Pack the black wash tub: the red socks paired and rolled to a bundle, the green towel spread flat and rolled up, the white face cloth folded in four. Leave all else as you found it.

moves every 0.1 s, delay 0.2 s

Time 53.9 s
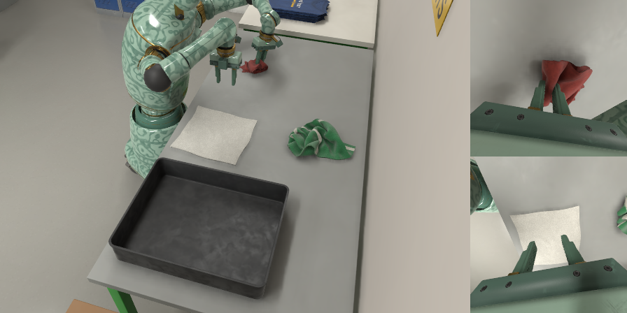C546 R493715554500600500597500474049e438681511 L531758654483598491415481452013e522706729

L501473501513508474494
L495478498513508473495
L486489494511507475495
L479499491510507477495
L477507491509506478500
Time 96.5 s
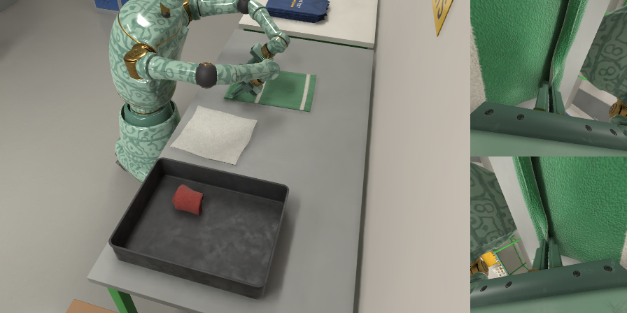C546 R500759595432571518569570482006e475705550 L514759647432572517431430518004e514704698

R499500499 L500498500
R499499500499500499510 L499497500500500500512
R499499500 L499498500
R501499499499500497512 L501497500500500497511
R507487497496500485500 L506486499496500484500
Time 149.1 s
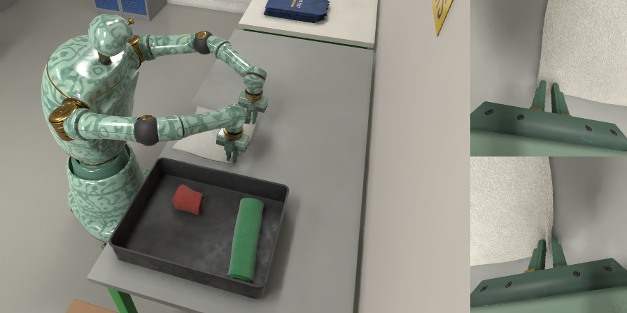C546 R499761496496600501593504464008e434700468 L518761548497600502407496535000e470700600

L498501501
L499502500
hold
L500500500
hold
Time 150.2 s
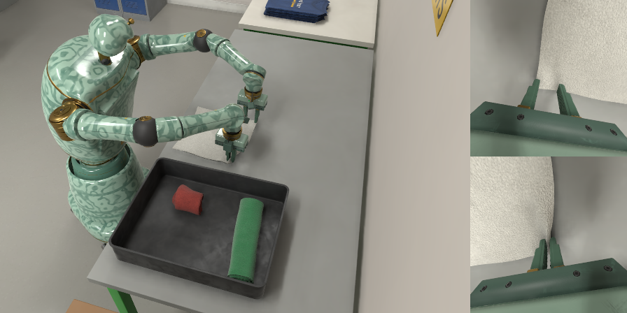C546 R498761496497600502593503465007e434700467 L518758549498600501407497535035e470698601

L509485496500500499500
L505492498
L501497500500500499500
hold
hold
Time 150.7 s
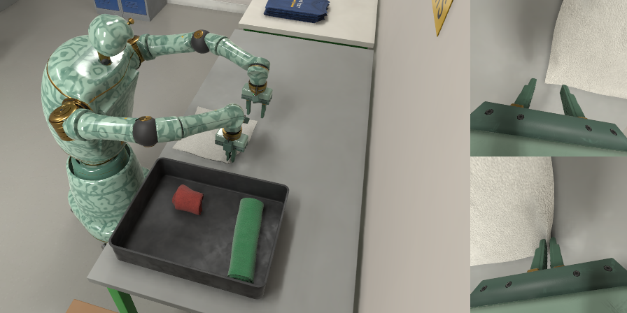C546 R498761496497600502593503465007e434700467 L522750547499600500406499535048e468696595

hold
hold
hold
L500500500
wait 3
L499505500
L497514500500500502500
L496520501501500503500
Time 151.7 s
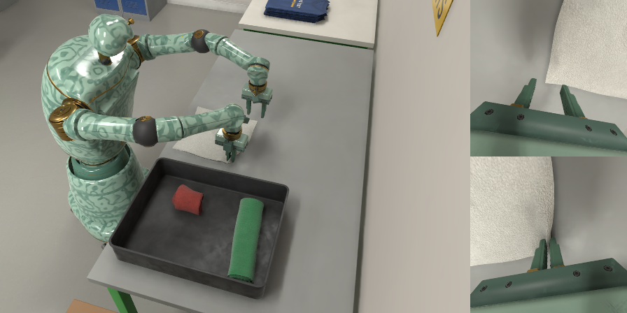C546 R498761496497600502593503465007e434700467 L522750547500600500406500535048e469696595

L496522501501500503500
L497518501501500502500
L498511500
L499505500
L499503500
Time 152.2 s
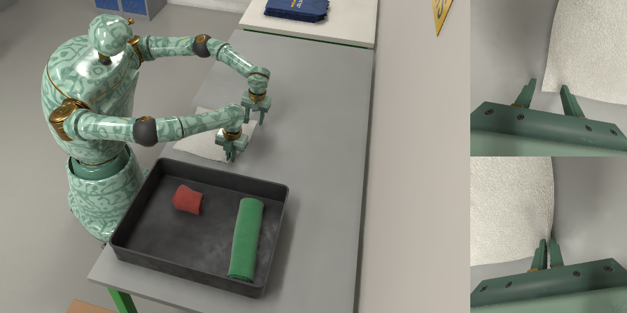C546 R498761496497600502593503465007e434700467 L521760547496600502407495535048e470701595

L499502501500500500488
L498501501
L497500501500500500483
L496499501
L496500501500500500490
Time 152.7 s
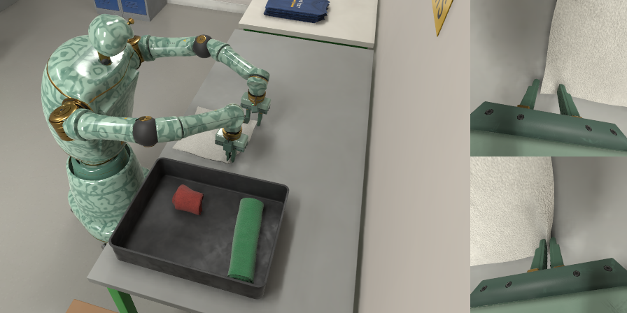C546 R498761496497600502593503465007e434700467 L520762547496600502407495535025e470701596

L496502501500500500490
L496503501500500501493
L496503502500499501493
L497504501
L498503501500500500500
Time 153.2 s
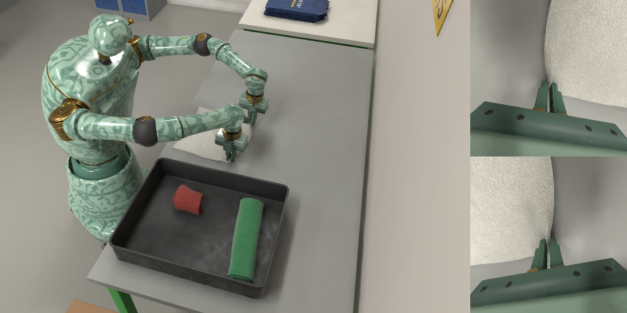C546 R498761496497600502593503465007e434700467 L518762548495600502406495535006e470701598

hold
L499503500500500500490
hold
hold
R497496501499500499500 L498497501499500499500
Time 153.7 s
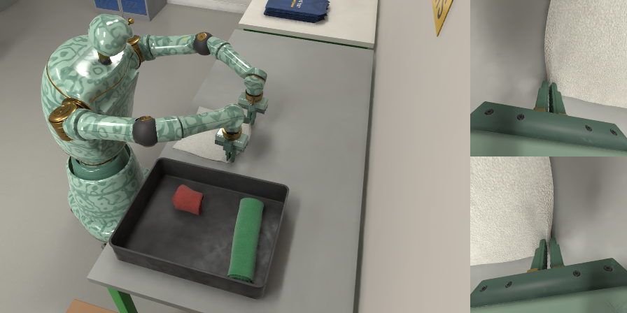C546 R498761496497600502593503465007e434700467 L518762548496600502406495535004e470701599

R496489502498500498500 L496489501499501497500
R494480503498500496500 L494479502498501495500
R491474504498500494500 L491471503497500493500
R485470506498500493500 L485468506497500493500
R479469508497500493490 L479469508497500493500
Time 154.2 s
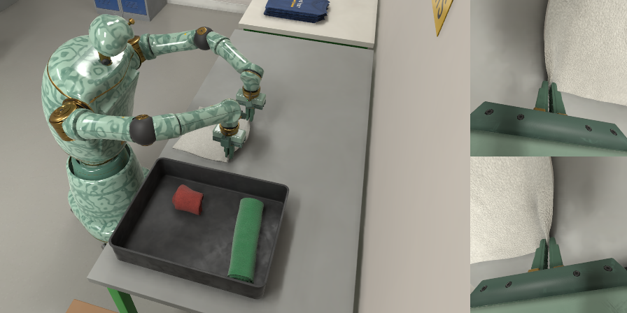C546 R496756497501600499593499464006e432697465 L516756549501600499407501536004e470697604

R473471510497499493500 L473471510497500493500
R469474512497499492500 L469475512497500492500
R466480513497500492500 L465481513497500493500
R464486514497500493500 L464486513497500493500
R469491513498500495500 L469491512498500494500
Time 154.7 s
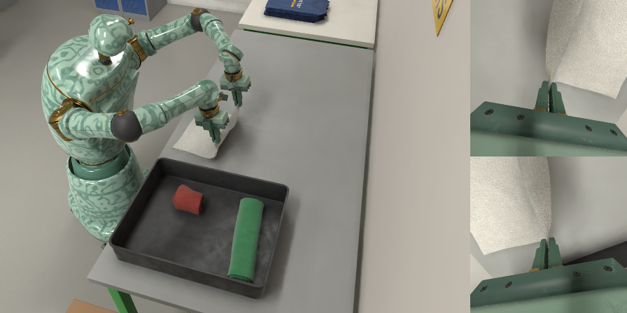C546 R483742502516598494592483466004e423685456 L503742554516598494408518535004e466686622

R477494509499500496500 L477494509499500496500
R487497505 L487498505
hold
hold
hold
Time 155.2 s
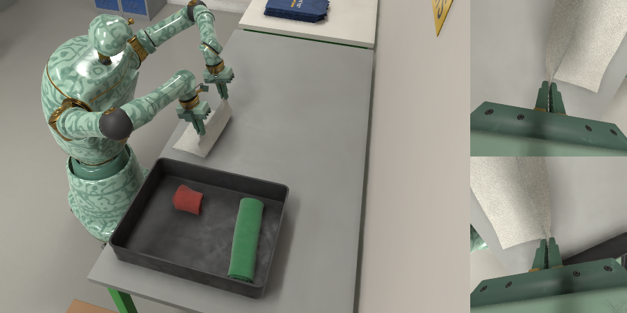C546 R471738506524597491591475466004e418679451 L491738559524597491410526535004e461683634

hold
R499500500499500499500
L499500500
R493504503 L493504502499499499500
R486509506500500498500 L484509505499499498500
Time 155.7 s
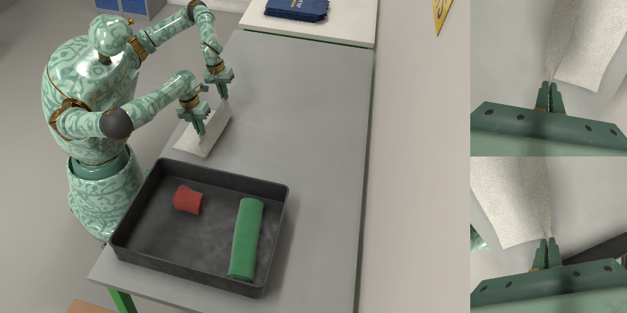C546 R471738506524597491591474466004e418679451 L491738559524597491410525535004e461683634

R477515509499499497500 L476515508499499497500
R472519510 L471520510499499498500
R472523510500499499500 L470524511
R474525510 L472525510500499500500
R477525508 L476525508
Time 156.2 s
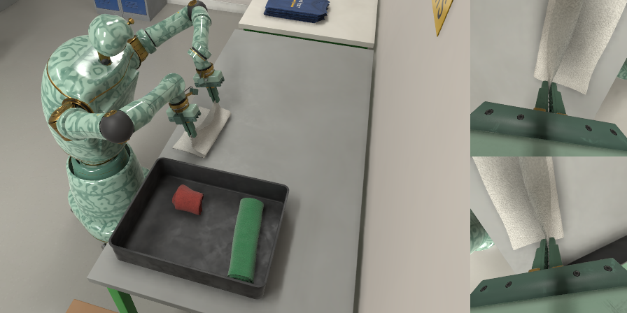C546 R461746510527596490590471468004e418681450 L480746562527596490410529533004e460686639

R479524507500500501500 L480525507501500501500
R485520506501500502500 L486520505501500502500
R491515504501500502500 L491514503
R496508501 L495508501500500501500
R498503500 L498503501
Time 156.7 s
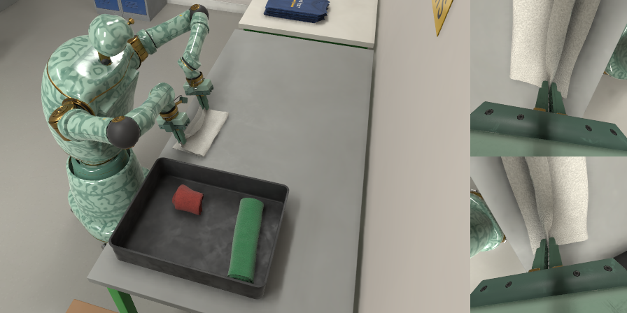C546 R451758514525596490591473467004e421687451 L470758566525596491409527532004e461692642

hold
L500500500
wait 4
R500500500
hold
hold
hold
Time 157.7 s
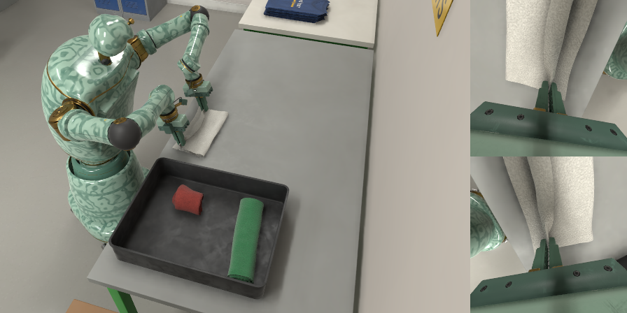C546 R451760514525596491591473467004e422688451 L469760566525596491409526532004e462693642

R499499500500500501510 L498499501500500501510
R497498501501500502519 L497499501501500502519
R496497502502500503500 L496498502502500504500
R493494503503500505513 L494494503502500506513
R487483504504502511500 L488481508504500511500
R482471505506504516509 L484468514506500516507
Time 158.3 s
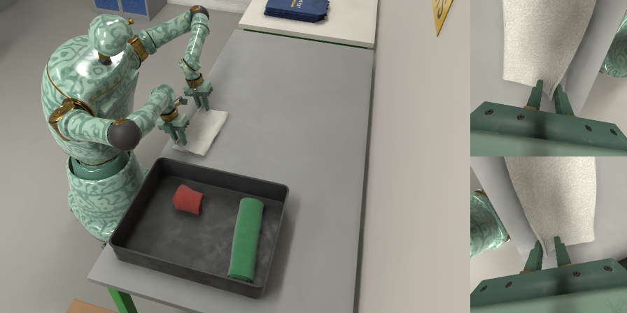C546 R449759514521597493592478467035e422688450 L468759567520598493408522533035e462693642

R491469500506510513500 L496461519504500513500
R504473494504516508508 L512461523502500507505
R513478493502520504500 L521463527501500504500
R517481496501524502503 L523464529
R520488506500532501500 L518465533501499501500
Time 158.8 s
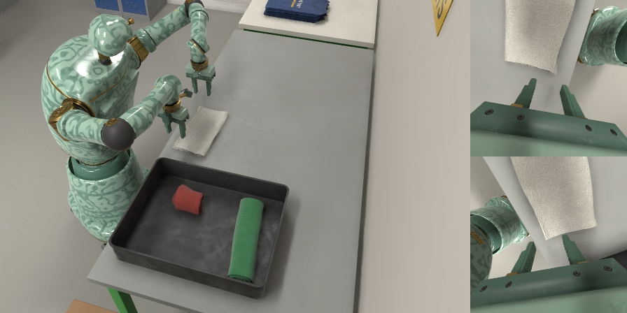C546 R447746514502600500587499450053e418686447 L468742576502600499406502534048e456687647

R523495517500540501500 L512467536502498501500
R525502527500544500500 L506471537501498501500
R525506532500546499500 L501474537501498500503e483504521
R524508534500547499500 L499476537501497500500e486510520
R524509534500547499500 L499477536501497500500e487509517
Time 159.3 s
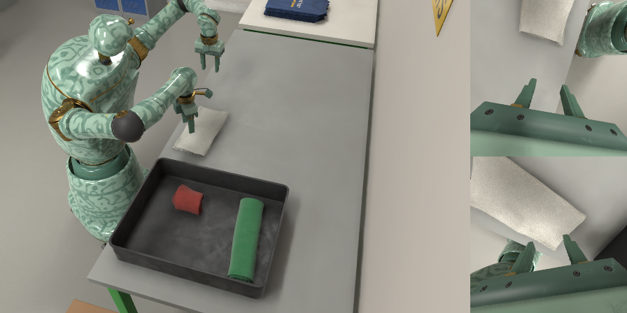C546 R459742522500600500536500407056e424685456 L475726593500600499405500532048e446683658

R521507529500539499500 L500480530501498500500e488506514
R515505521501529499500 L500485523501498500500e491501508
R508503511501516499500 L499491513e495500504
R502501504
hold
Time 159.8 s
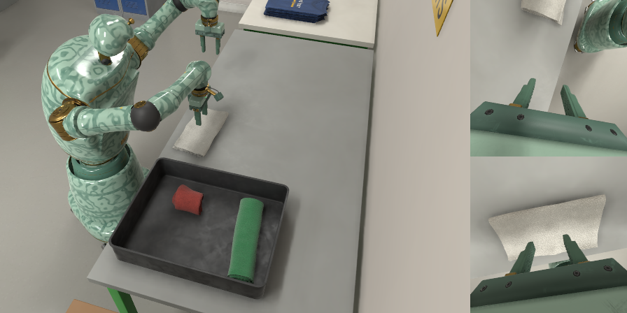C546 R469746536500600500467500406056e433690473 L475716609500600499404500527051e440687666

hold
R499501500
R499510499500500500500
R498520499500501500500
R497525499
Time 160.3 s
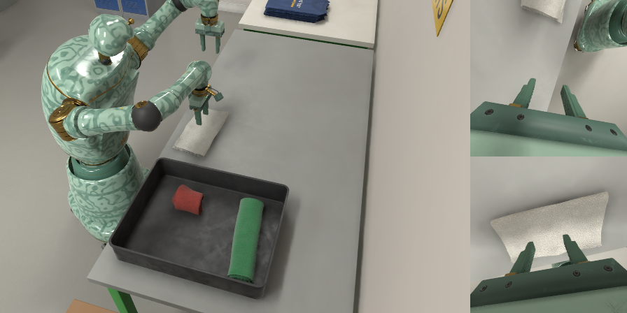C546 R469747537500600500466500406056e433691474 L475715609500600500404500527051e439687666

R497524500500501500500
R498520500
R498516500
R498511500500501500500
R499506500
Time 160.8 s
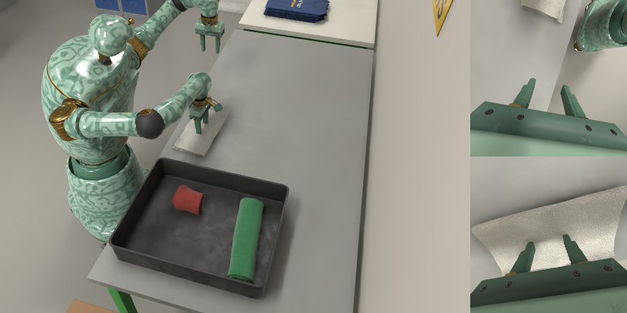C546 R469759536500600500464500407056e435698472 L475715609500600500404500527051e439687666

R499504500
R499504500500500500490
R500503500500500500490
R500503499500500500490
R500503499500500500490
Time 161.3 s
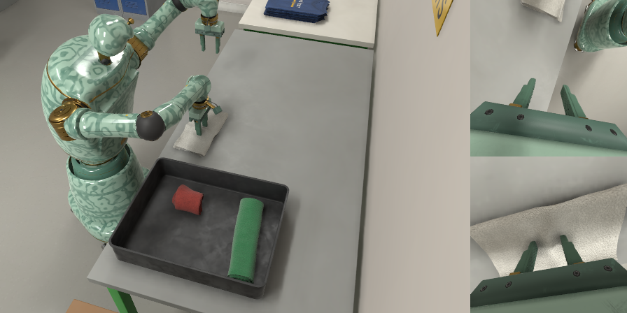C546 R468761536500600500464500407047e435699472 L475715609500600500404500527051e439687666

R499503500500500500490
R500503500500500500490
R500503499499500500490
R500503500499500500490
R499503500500500500490
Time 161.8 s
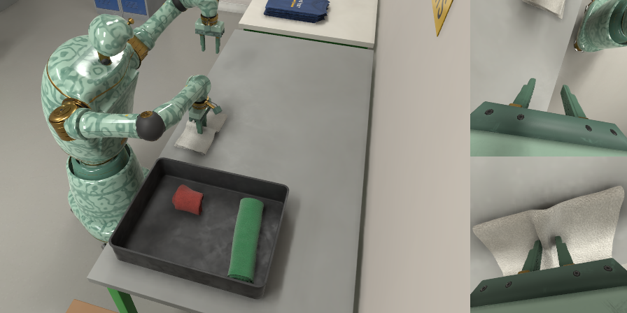C546 R468761536501600500464500407027e435699472 L475715609500600500404500527051e439687666

R499503500500500501491
R499503500500500501493
R499503500500500500493
R499503500500500500494
R499503500500500500494
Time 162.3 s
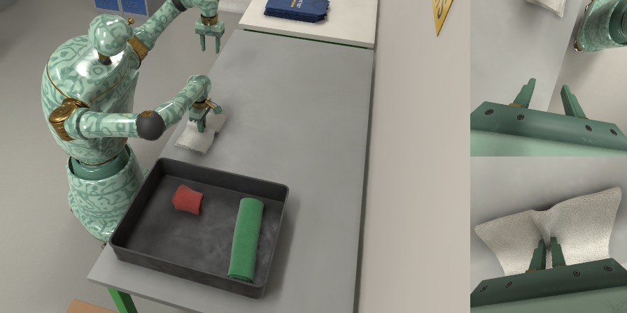C546 R468761536500600500464500407011e435699472 L475715609500600500404500527051e439687666

R499503500500500500495
hold
R500498500
R500492500
R499484500
R499470500
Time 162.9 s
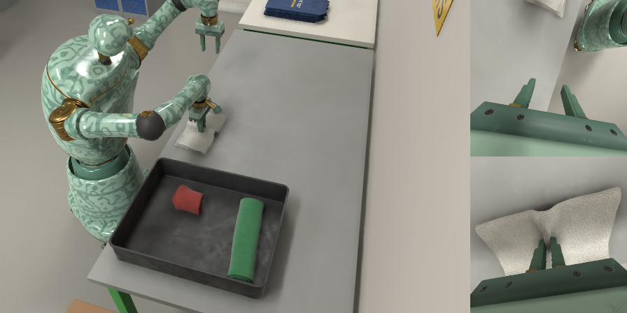C546 R468760536501600500464500407010e435699472 L475715609500600500404500527051e439687666

R499460499
R500455498500499500500
R501455496499498500500
R501455490498495500500
R501454482498491500500
